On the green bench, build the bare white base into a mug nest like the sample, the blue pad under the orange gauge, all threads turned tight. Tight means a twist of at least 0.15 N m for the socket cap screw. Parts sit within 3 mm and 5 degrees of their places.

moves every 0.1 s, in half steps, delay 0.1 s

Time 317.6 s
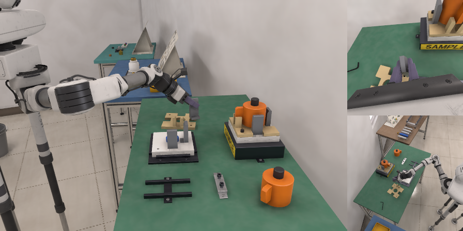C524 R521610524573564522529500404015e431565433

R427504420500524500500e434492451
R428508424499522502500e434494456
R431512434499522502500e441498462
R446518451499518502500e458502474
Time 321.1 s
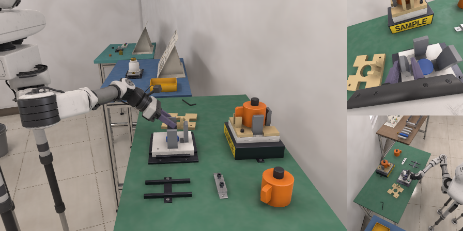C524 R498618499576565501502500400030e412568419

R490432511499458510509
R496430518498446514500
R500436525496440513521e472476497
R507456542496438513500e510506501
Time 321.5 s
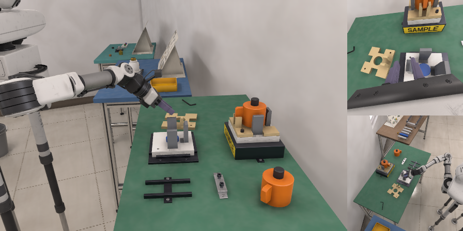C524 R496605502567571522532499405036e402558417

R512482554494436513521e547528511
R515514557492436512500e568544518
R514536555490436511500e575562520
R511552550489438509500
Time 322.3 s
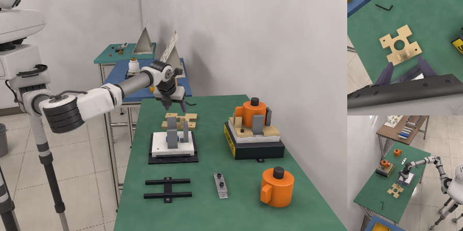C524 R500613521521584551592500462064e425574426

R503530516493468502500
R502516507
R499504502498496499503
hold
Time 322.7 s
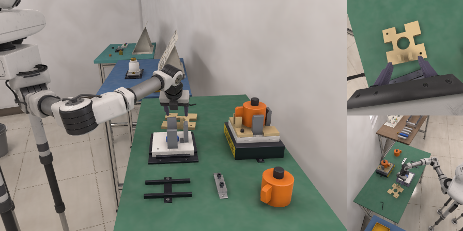C524 R500620525507586550599500485067e433579432

R500498500500500500500
hold
hold
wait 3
R502516507
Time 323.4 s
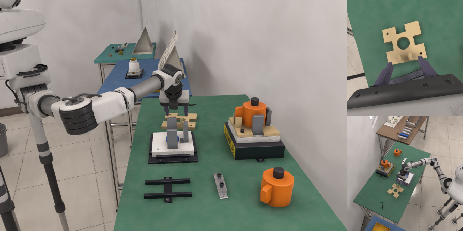C524 R500619525507587549599500486067e433579432

R503532516
R504540520
R503538518
R502532513501500498500
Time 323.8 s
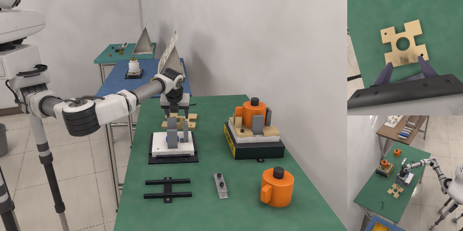C524 R501625527507587549599500486067e434581433

R501528511
R501526511
R501522509
R501514504
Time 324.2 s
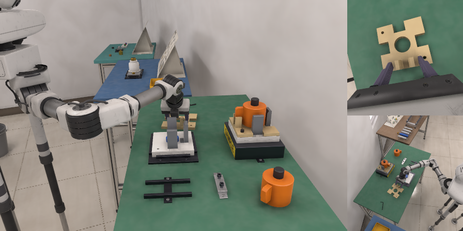C524 R501631530508586550599500486067e435584434

hold
hold
R500500500500500500460
R500500500500498500460
R500500500500498500460
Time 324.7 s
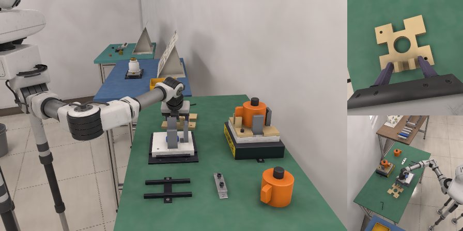C524 R501633530508586550599500485067e436585434

R500500500500500500460
R500500500500500500460
R500500500500500500490
R500500500500500500490
R500500500500500500490
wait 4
R500478500500504500500
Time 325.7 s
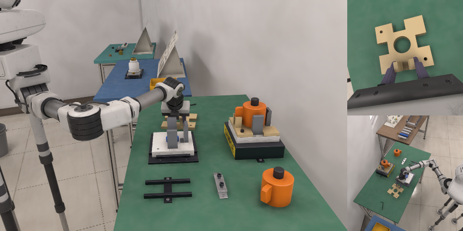C524 R501633530507586550599499486044e436585434

R501454498500512500500
R502426494501528496500
R500410487504544495500
R495406475504554493500
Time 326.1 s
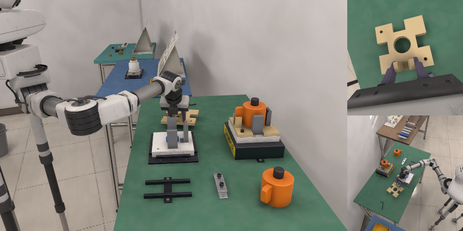C524 R502625530513587548597499476044e434579433

R489410463504558493500
R479424449504560493500
R472436436502560492500e424428469
R465454426502558494500e425460465
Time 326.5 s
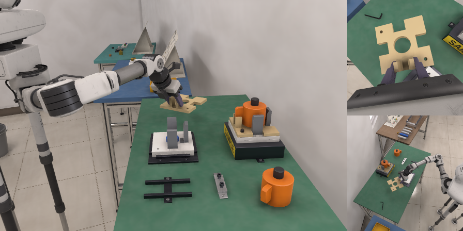C524 R499607522536584539579495439044e423561427

R459470418500558494500e427478466
R457488412500560494500e435502466
R457498412498560493500e440502470
R457508417498558493500e454514475
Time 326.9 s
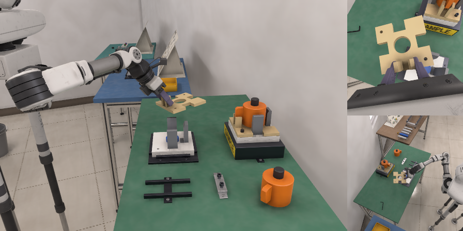C524 R491600506554582519545491411044e407555420

R460512422497554495500e461512479
R467514439497542497500e474506489
R478512457497528497500e480496496
R490506480499514497500
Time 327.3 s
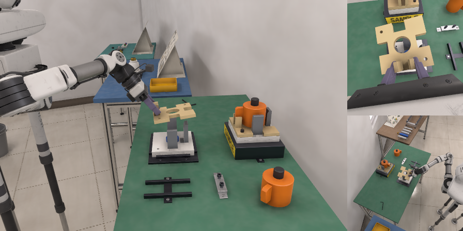C524 R483602490560580495508488401044e398557416

R496502492
hold
hold
hold
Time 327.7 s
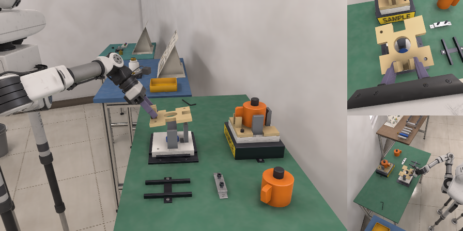C524 R481603487560580491502488401044e397556416

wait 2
R499502502499500497500
R497506503
R497510503499500497500
R499512502
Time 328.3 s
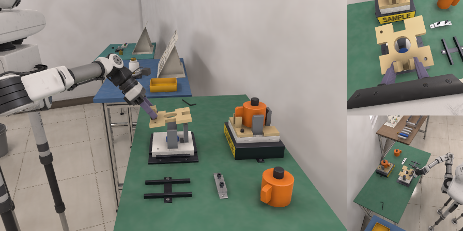C524 R481604487560579491502487401044e397556416

R499514502
R499512502
R500506500
R502500501
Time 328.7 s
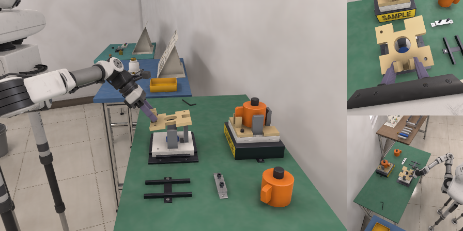C524 R481608488561579491502487401044e398558416

R504498499
R504498499
R504500501
R504500501
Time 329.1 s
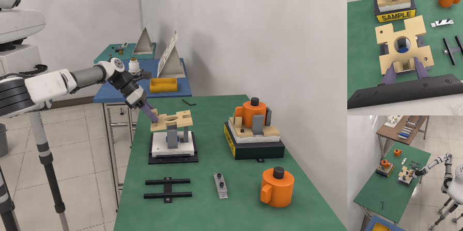C524 R482608487561579491502487401044e399558416

R502502501
R500504500
R496504501
R494502500500500500500
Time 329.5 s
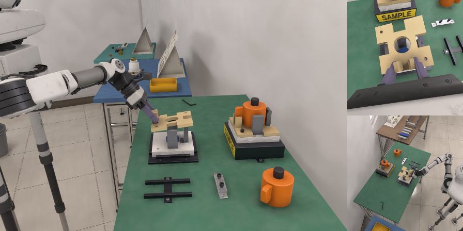C524 R482609488561579491502487401044e399558416

R494500500
R496502501
R498506499
R498508499500500500500
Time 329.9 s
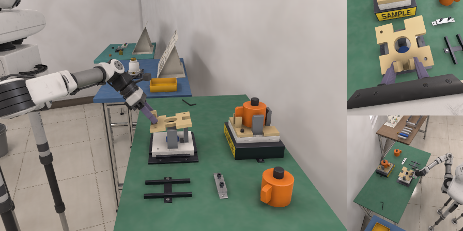C524 R481609488560579491502487401044e399558416

R501504498
R503500497
R504498495
R504498495
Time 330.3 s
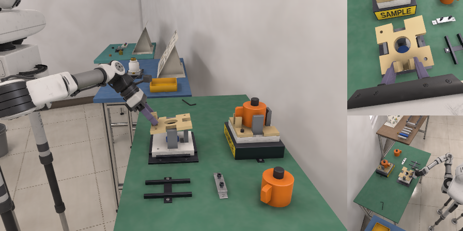C524 R481611487560580491502487401044e399559415

R503498497
R503500499
R503502499
R500504500500500500500
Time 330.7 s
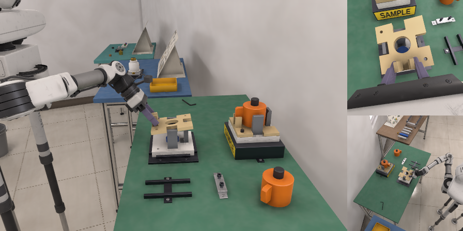C524 R482611487560580491502487401044e399559415

R500506500501502503500
R499506502504502506500
R499504504508500509500
R499502502511500510500
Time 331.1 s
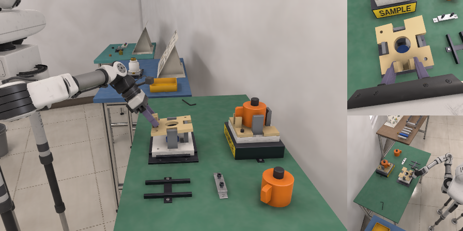C524 R482612487558581492502489401044e399560415

R500502500514500509500
R501502498512500508500
R501500498507500504500
hold
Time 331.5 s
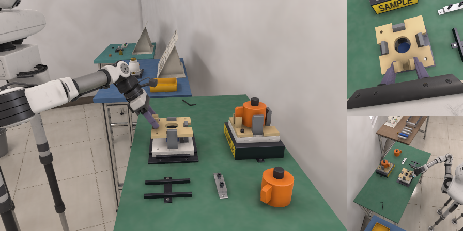C524 R482613487551586499503498400044e398563414

hold
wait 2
R498518499
R498534499500500500500
R499538502
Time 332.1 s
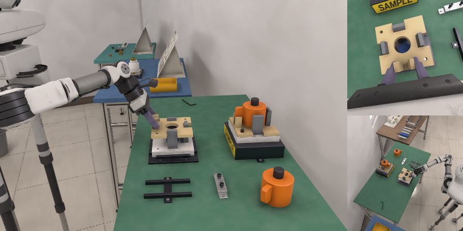C524 R482613487551586500502499400044e398564414

R499530502
R497522501
R500516500
R500516500
